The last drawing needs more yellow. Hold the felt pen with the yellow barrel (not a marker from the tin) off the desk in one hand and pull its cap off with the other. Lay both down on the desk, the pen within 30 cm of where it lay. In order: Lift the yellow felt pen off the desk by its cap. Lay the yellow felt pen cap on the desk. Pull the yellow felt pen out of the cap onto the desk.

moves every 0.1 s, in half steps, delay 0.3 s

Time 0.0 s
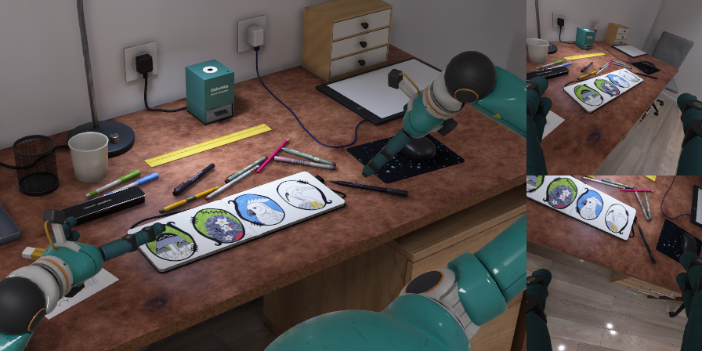C532 R562672564468575557557468575126t500425646i512574647m488574647e640673533 L452685515537516592591476468126t500575645i512426647m488426647e401739433

hold
R502494499e499498508 L502494499
R502482499e496490521 L502482499e503478488
R502468496501500502500e495476526 L500466497e504462479
R502456496e496462521 L500456497501500502500e506450478
R502446499e496452511 L502446499e505440481
R500450500e498452507 L500448500e505442484
R500454500e499454506 L500454500e506448485
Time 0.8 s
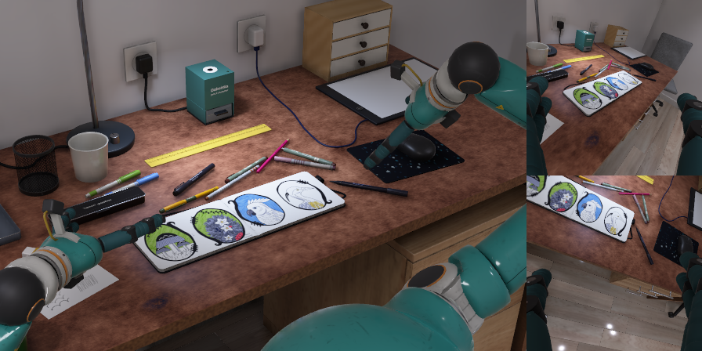C532 R562664563467575558558467575126t500425646i512574647m488574647e639668537 L452677514537516592592476467126t500575645i512426647m488426647e402731430

R498458501e501458504 L500460500e507456487
R498458501e500456503 L500458500e506454488
R498458501e501458502 L498458501e504454489
R498460501e500460500 L498460501e504456489
R498464501e501462502 L498464501e504460489
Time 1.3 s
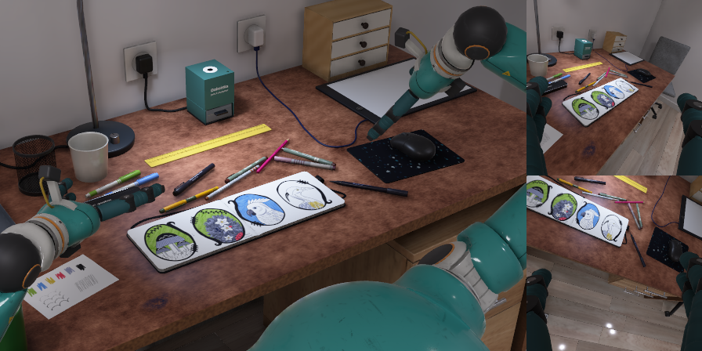C532 R562651563467575558557467575126t500425646i512574647m488574647e639655538 L452665514537516592592476468126t500575645i512426647m488426647e403717426

R500464503e501462504 L498464501e506458488
R500470503e500466510 L500470503499500498500e507464487
R500484503499500498500e497480512 L500484503e506476488
Re497494510 Le501490492
R498500501
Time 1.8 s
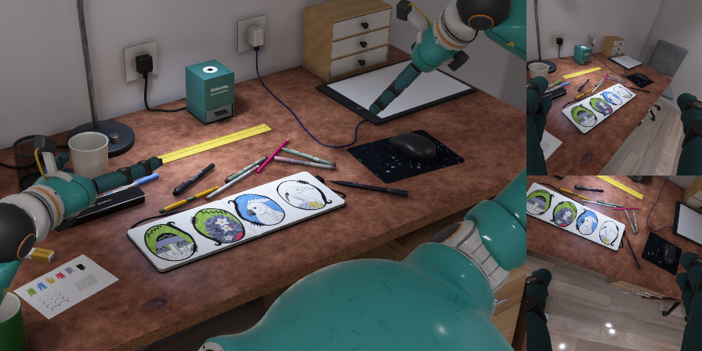C532 R562642564467575558558467575126t500425646i512574647m488574647e639645539 L452655514537516592591476468126t500575645i512426647m488426647e404705423

hold
hold
hold
hold
hold
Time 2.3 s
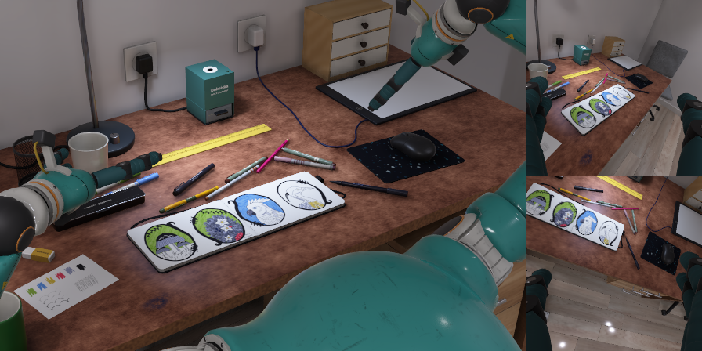C532 R562642564468575557557467575126t500425646i512574647m488574647e638644540 L452656515537516592591476468126t500575645i512426647m488426647e405704422

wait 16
R497514512496504505500t500507500i500493500m500493500
R495528526493510510500t500512500i500488500m500488500
R492538542490514513500t500511500i500489500m500489500
R487546548488518517500t500509499i500490499m500490499
R478554553486520521500t500507500i500491500m500491500
R470562559484524522500t500506500i500496500m500496500
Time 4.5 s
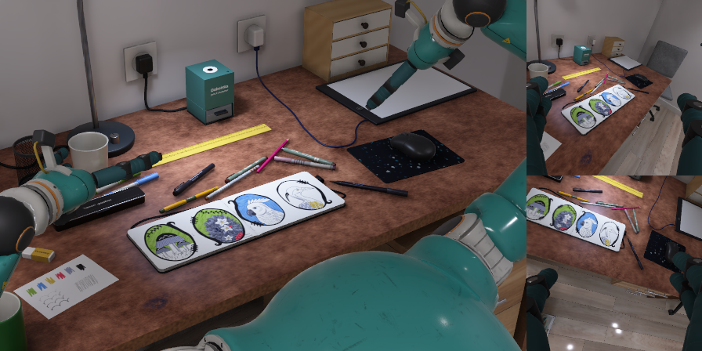C532 R561647569467576556564475573110t500436646i512563647m488563647e637650547 L452656515537516592591476468126t500575645i512426647m488426647e405704422

R464564558483526521500t500501500e474558545
R458562553483526521500t500502501i500494500m500494500e486540524
R452558549484526522500t500499500i500498500m500498500
R445558547484526522500t500503500i500498500m500498500
R441558545485526519500t500514500i500491500m500491500
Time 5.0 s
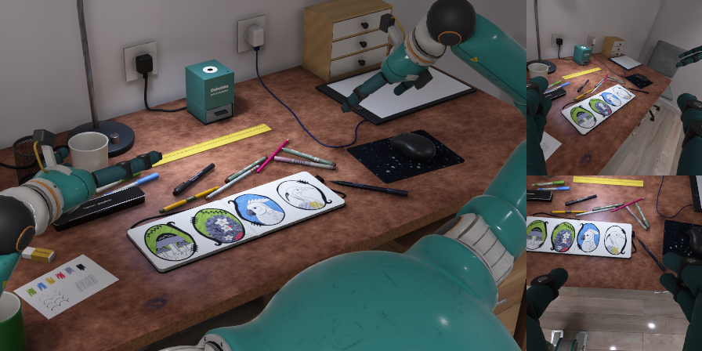C532 R552663584463577552581499559096t500442646i512555647m488555647e629667563 L452655515537516592591476468126t500575645i512426647m488426647e405704422

R438556540485526519500t500502500i500499500m500499500e470518526
R432554537483526521500i500502500m500502500
R427556536483526521500t500494499
R426554535485528519500
R423552531483528518500e434542536
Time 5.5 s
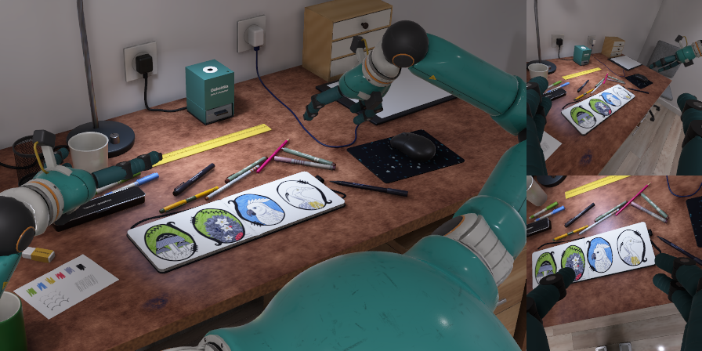C532 R536678596461578549591523536086t500447646i512551647m488551647e622673569 L452656515537516592591476468126t500575645i512426647m488426647e405704422

R420550531483528518500e430538531
R421550528483528518500e431538525
R420550527482528516500
R418548525482530516500
R419550522483530513500
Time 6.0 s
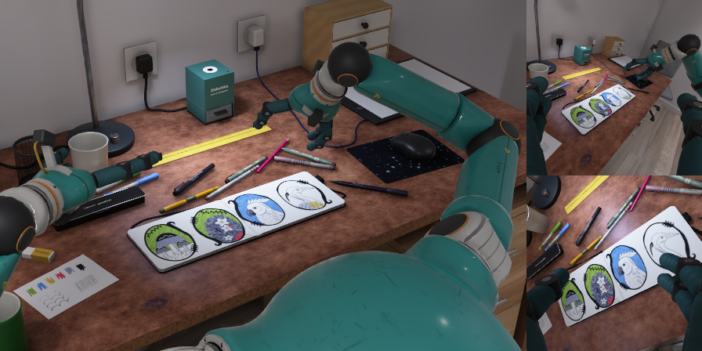C532 R513694605460580546590543503091t500444645i512553647m488553647e603684579 L452655515537516592591476468126t500575645i512426647m488426647e404704422

R420548521483530513500
R423544521483530513500
R425544520481530512500
R426544519482530509500
R432542520482530509500
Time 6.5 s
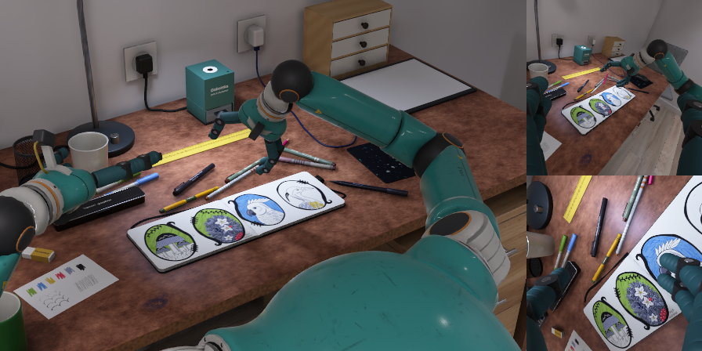C532 R493705611462582543582551474092t500444645i512553647m488553647e581693581 L452655515537516592591476468126t500575645i512426647m488426647e405704422

R439538519480530507500
R446536519481530505500
R457532516484528502500
R470526513486524501500
R483518511490518500500
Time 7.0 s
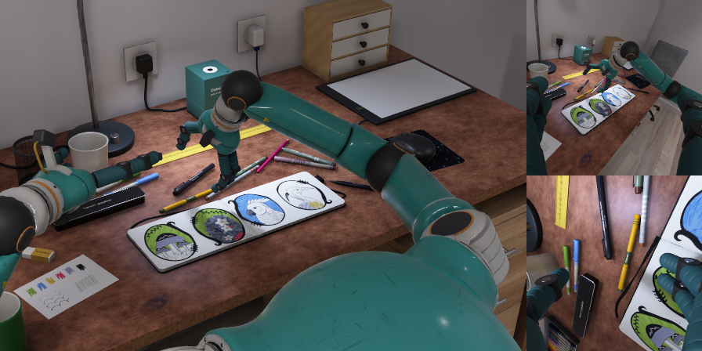C532 R476716616468587537567548443092t500444645i512553647m488553647e561697579 L452655515537516592591476468126t500575645i512426647m488426647e405704422

R490512507493512500500
R495506504
hold
R500500500500500500500
hold
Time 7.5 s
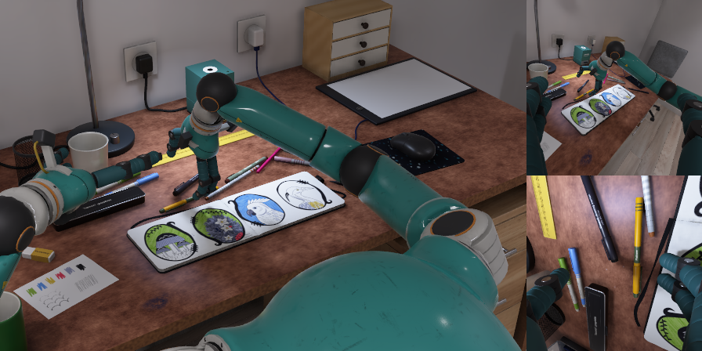C532 R471721619473590533557543430092t500444645i512553647m488553647e553696577 L452655515537516592591476468126t500575645i512426647m488426647e405704422

R498502501
R489506509
R479510516
R479520516
R484526512
R492522506
R497512502
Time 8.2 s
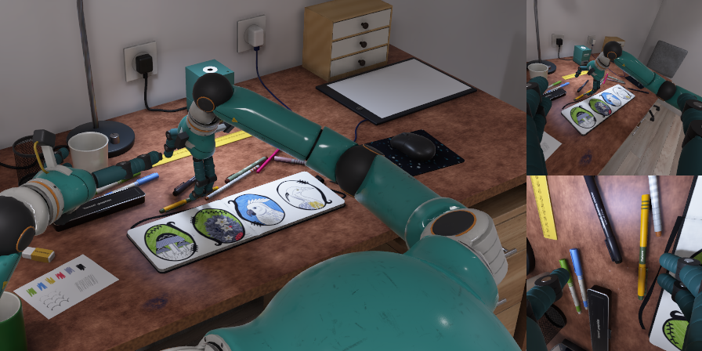C532 R468722621473591532557542430092t500444645i512553647m488553647e549695575 L452655515537516592591476468126t500575645i512426647m488426647e405704422

hold
R500502500
hold
hold
R500502500
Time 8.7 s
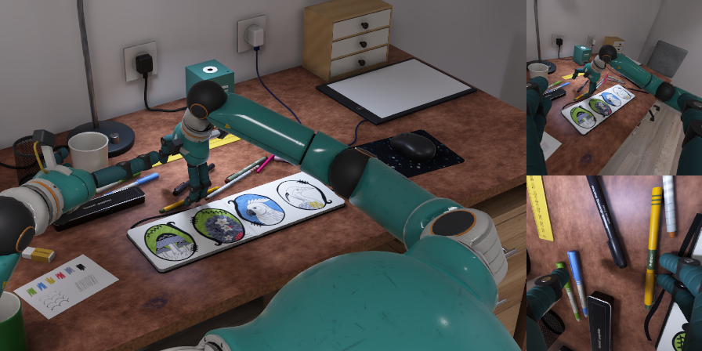C532 R467726622473590533557543430092t500444645i512553647m488553647e548697575 L452655515537516592591476468126t500575645i512426647m488426647e405704422

R500506500
R500510500
R500510500
R500510500
R500500500
Ri500501500m500501500
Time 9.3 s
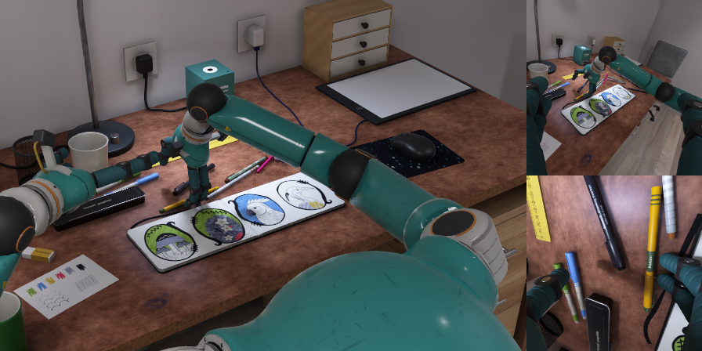C532 R467728622473590533557543430091t500444645i512553647m488553647e548697575 L452655515537516592591476468126t500575645i512426647m488426647e405704422

hold
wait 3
R505500494
R512498486
R515498483
R515500483
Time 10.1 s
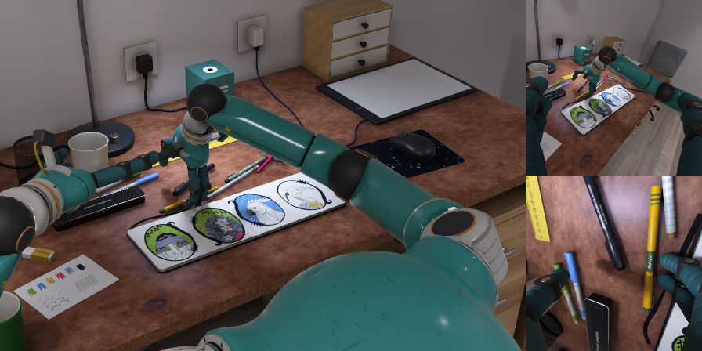C532 R467728621473590533557543430092t500445645i512554647m488554647e549698575 L452655515537516592591476468126t500575645i512426647m488426647e405704422

R512502483
R513502485m500504499
R510504490m500505499
Ri500503499
Rm500506499
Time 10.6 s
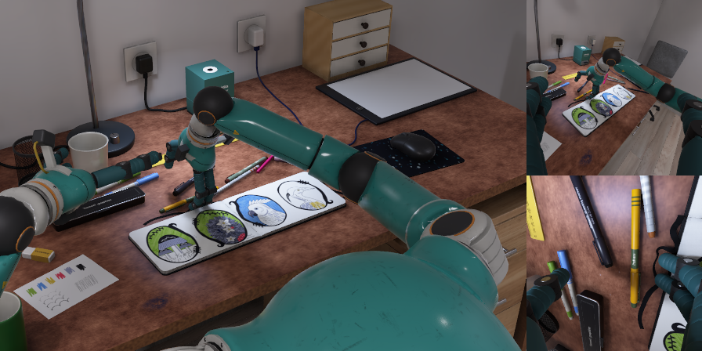C532 R470727618473590533557543430089t500445645i512552647m488551647e554700576 L452655515537516592591476468126t500575645i512426647m488426647e405704422

R500502500
Ri500503499m500506499
R500500500t500509500i500492500m500493500
R497494500499498498500t500513496i500487496m500487495
R496486498t500512496i500487495
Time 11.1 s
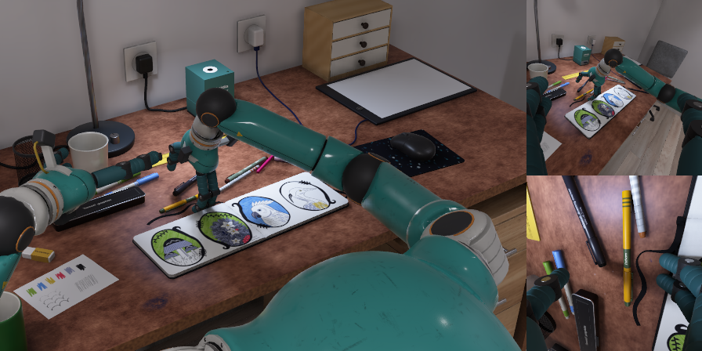C532 R471728617473591533557542430091t500445645i512554646m488553646e554700576 L452655515537516592591476468126t500575645i512426647m488426647e405704422

R496478495497500500500t500507495i500486487m500486487
R495480491496500498500t500505495i500487488m500488488
R491482485495500496500t500510490i500489490m500489490
R487490477492500496500t500511490i500490496m500490496
R486498473492500496500t500509492i500491499m500491499
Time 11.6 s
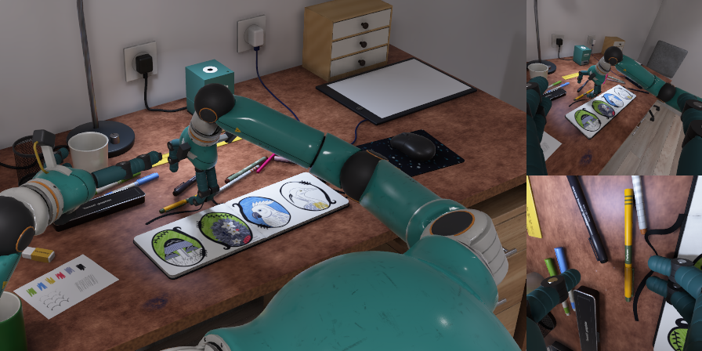C532 R471725616474591531558541429060t500458641i512536637m488535637e552697576 L452655515537516592591476468126t500575645i512426647m488426647e405704422

R487504477492500496500t500505496i500495500m500495500
R490510480494498495500t500504499i500495500m500495500
R493512488495498496500t500504500i500496500m500496500
R497510492496500498500t500504500i500496500m500496500
R498508497t500505500i500500499m500500499
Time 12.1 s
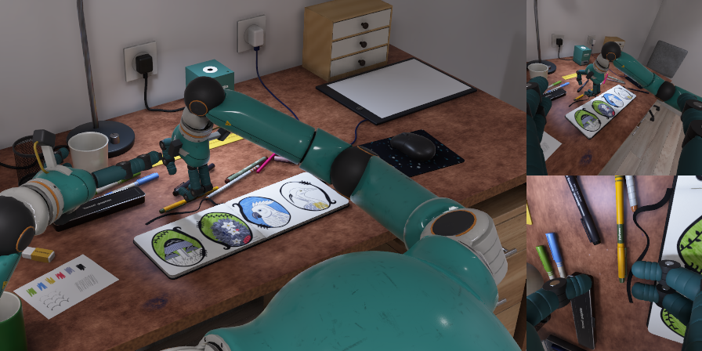C532 R467724609477594524560533427033t500472629i512522631m488522631e547696575 L452655515537516592591476468126t500575645i512426647m488426647e405704422

R499504498499500498500t500505499i500498499m500499499
Rt500502500i500499500m500499500
Ri500499500m500499500
Rt500504498i500496498m500495498
R499508506496500498500t500501500i500499500m500500501
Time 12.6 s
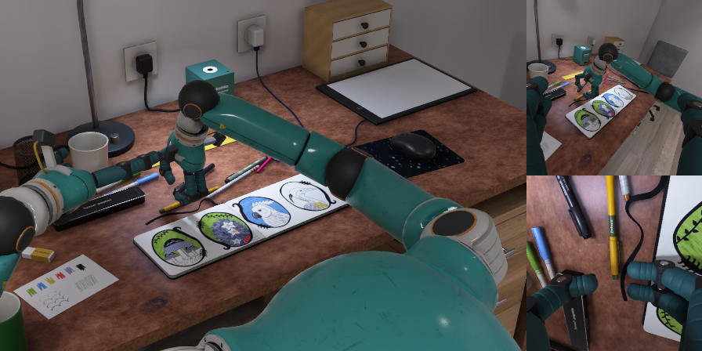C532 R467725608479595522560531426023t500478629i512519630m488519630e546696574 L452655515537516592591476468126t500575645i512426647m488426647e405704422

R495526514489500489500t500503499i500498499m500498499
R493536518484500482500t500500501i500501501m500501501
R494536515483500481500t500503500i500498500m500498500
R496532511484500482500t500500501i500500501m500500501
R495526509486500485500t500501501i500501501m500501501
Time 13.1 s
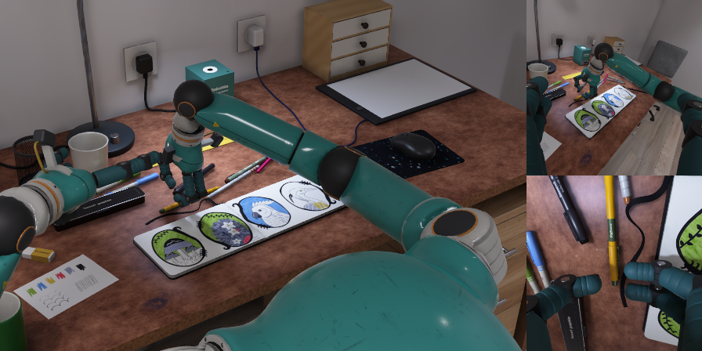C532 R466730611485598515562521425019t500480629i512517630m488517630e540693571 L452655515537516592591476468126t500575645i512426647m488426647e405704422

R496520505491500489500
R503512500497500492500m500501500e442460451
R506504501e472482476
Re491494495
R501502502500502500500
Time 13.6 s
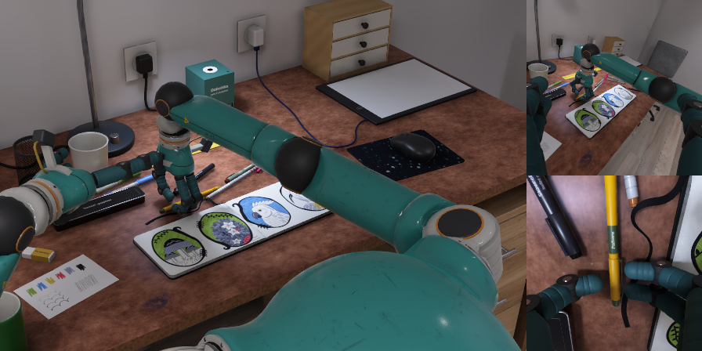C532 R466736612497600503564505423019t500481630i512517631m488517631e522682558 L452655515537516592591476468126t500575645i512426647m488426647e405704422

hold
hold
R500502500
R500506500
R500510500
R500510500
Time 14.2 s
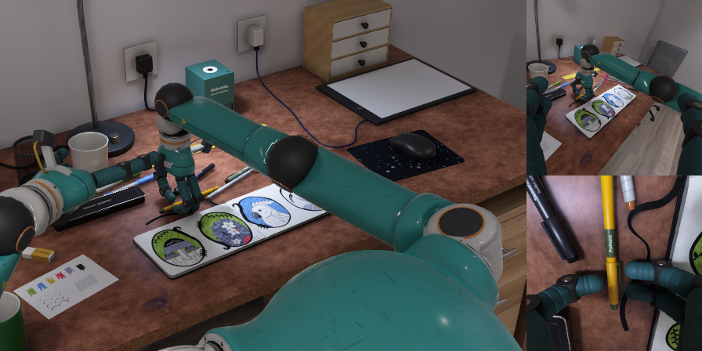C532 R466737612497600503564504423019t500482630i512518631m488518631e521681558 L452656515537516592591476468126t500575645i512426647m488426647e405704422

R500510500
R500500500
hold
hold
Rm500500501
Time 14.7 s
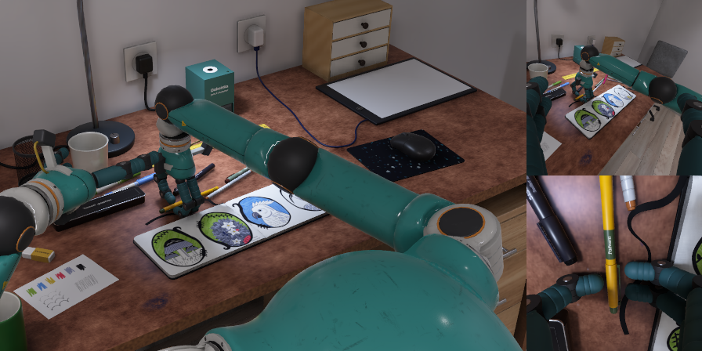C532 R466738612497600503564504423018t500482630i512517630m488517630e521682558 L452655514537516592591476468126t500575645i512426647m488426647e405704422

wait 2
Rt500505500i500495500m500495501
Rm500495500
Rt500505500i500495500m500495500
Rt500504500i500495500m500495500
Rt500498500i500495500m500495500
